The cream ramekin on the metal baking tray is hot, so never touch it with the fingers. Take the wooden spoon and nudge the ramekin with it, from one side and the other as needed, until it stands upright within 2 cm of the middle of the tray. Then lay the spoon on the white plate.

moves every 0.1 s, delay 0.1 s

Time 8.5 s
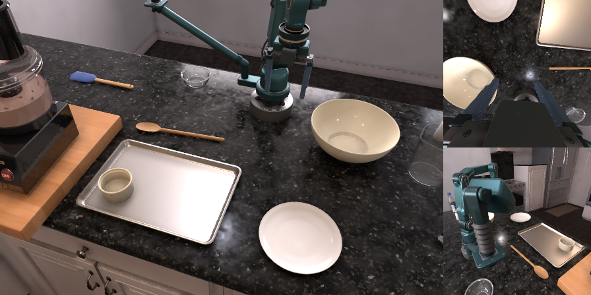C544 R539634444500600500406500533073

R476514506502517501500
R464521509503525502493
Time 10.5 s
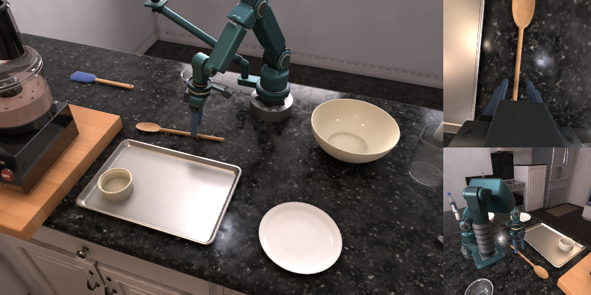C544 R478683465488599503523500597040

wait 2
R500504500
R499511500
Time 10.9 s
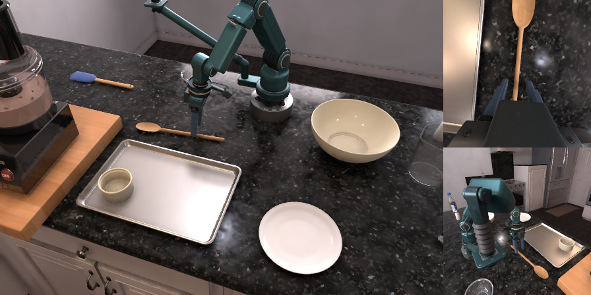C544 R478683465488599503523500597040

R498516500
R498518500
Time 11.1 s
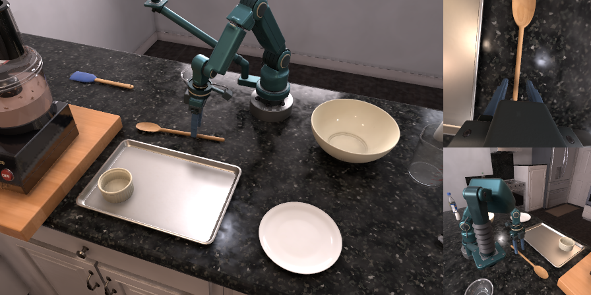C544 R478686465488599503523500597040

R499514500
R500510500
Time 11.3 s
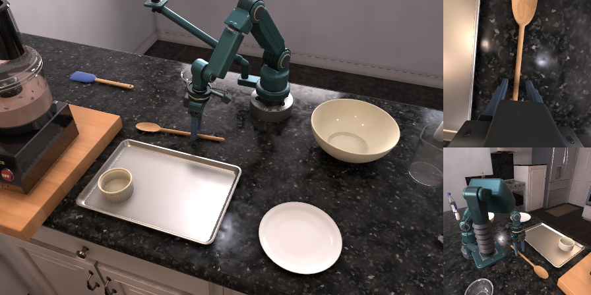C544 R478689465488599503523500597040

R500505500
hold
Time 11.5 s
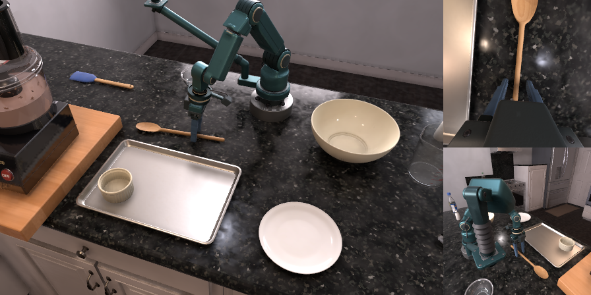C544 R478690465488599503523500597040

hold
R500500500500500500460
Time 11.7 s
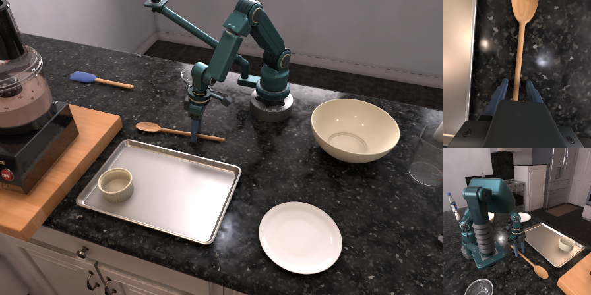C544 R478690465488599503523500597040

hold
hold
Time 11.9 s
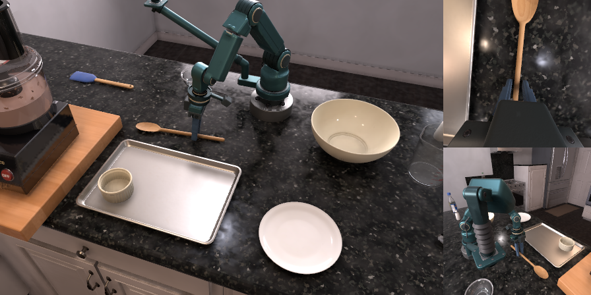C544 R478690465488599503523500597011

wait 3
R501490500
R501479500
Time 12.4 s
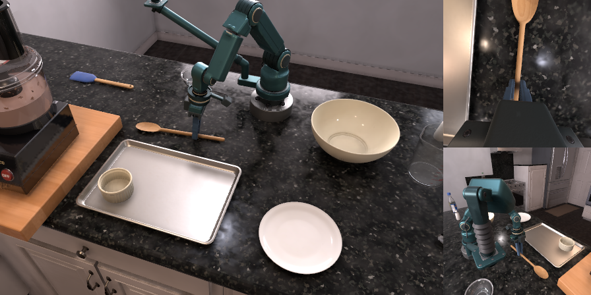C544 R478690465488599503523500597010

R499467501504495500500
R496461502509488501500
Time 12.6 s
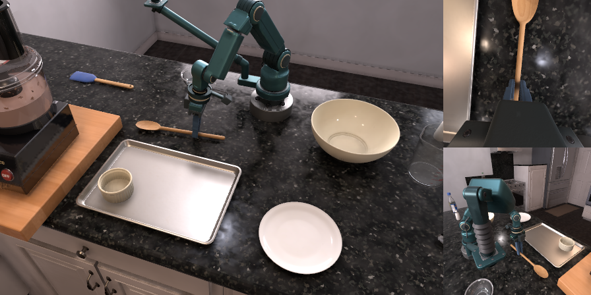C544 R478686465488599503522500597010

R492464504516481501500
R488471506520476502500
